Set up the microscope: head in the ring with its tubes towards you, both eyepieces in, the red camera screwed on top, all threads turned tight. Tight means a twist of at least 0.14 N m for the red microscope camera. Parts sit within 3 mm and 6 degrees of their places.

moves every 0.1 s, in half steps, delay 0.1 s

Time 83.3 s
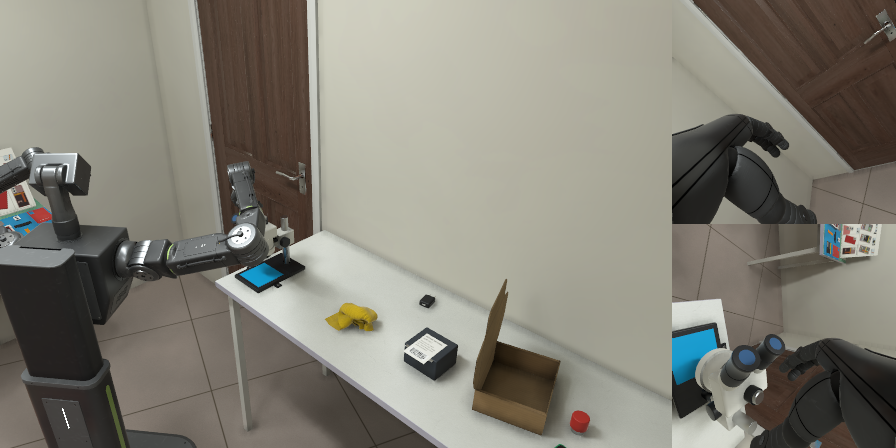C528 R428698662551576541419526553067t512499605i520579606m506579606r491534555l482533550e438681566 L268691698511594532472534410064t512499605i520422605m505422606r492467555l482467549e195688631

R565458470501544521500
R558464475501544521500
R555466478503544521500
R553466476503544521500
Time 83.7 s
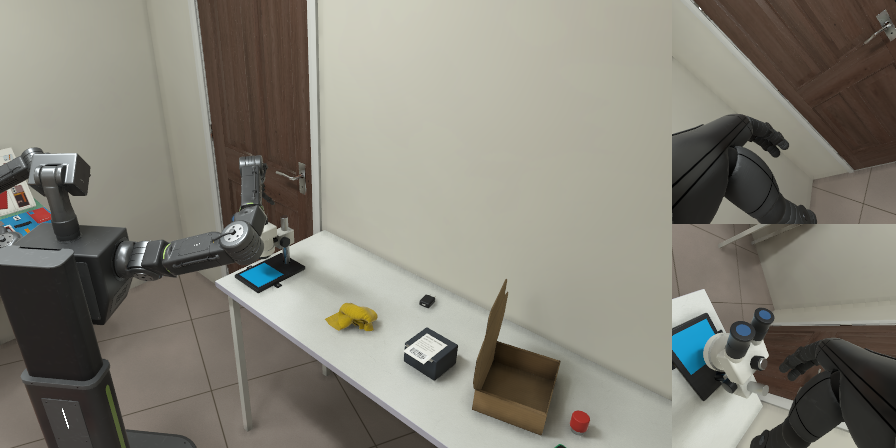C528 R439691657549582528433515573067t512499605i520579606m506579606r491534555l482533550e435677561 L268691698511594532472534410064t512499605i520422605m505422606r492467555l482467549e195688631

R553466476503542521500
R551466477504540519500
R546468478502538517500
R537474482503532515500
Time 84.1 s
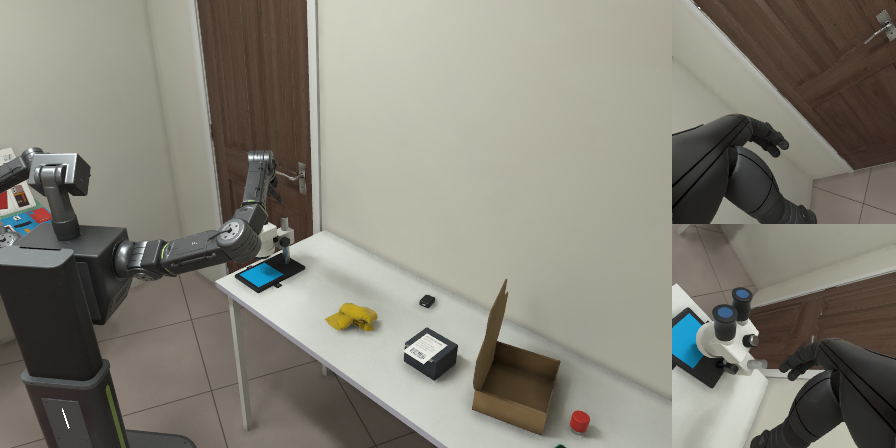C528 R448685653544588518452506587067t512499605i520579606m506579606r491534555l482533550e434674559 L268691698511594532472534410064t512499605i520422605m505422606r492467555l482467549e195688631

R528480486502524511500
R516488492501514506500
hold
hold
